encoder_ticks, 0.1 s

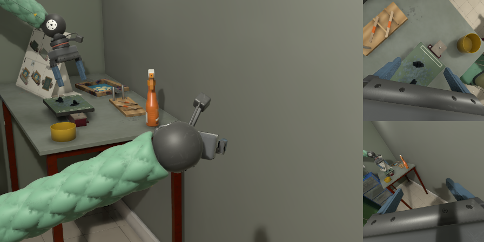R joints 19 26 4 91 93 -81 124, 817 -334 243, 34 90 -27, 91 -39 -13, 110. L joints 14 93 -46 107 -82 41 -35, 569 641 142, 25 -26 -93, -68 -73 2, 110. Torso joints 758. Base. Camera 584 -1394 639, 18 93 -31, 98 -19 -1
2269,2339,2097,3086,3107,1130,3457,110,2205,3111,1530,3268,1117,2511,1645,110,758,0,0,2048

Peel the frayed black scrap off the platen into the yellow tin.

2268,2339,2097,3085,3107,1131,3456,110,2258,3126,1472,3264,1115,2512,1640,110,760,0,0,2048
